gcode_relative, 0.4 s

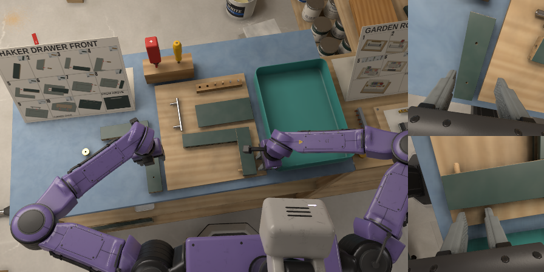R 396 -87 888, -2 14 -99, 99 12 0, 30. L 407 295 953, -1 -2 -100, 19 -98 2, 64. Base. Camera 86 125 2066, 33 -1 -94, -4 -100 0

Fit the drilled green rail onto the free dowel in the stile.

T2 G91 G1 X0.1 Y1.5 Z-0.3 A0.2 B-0.3 C-0.6 S64.3
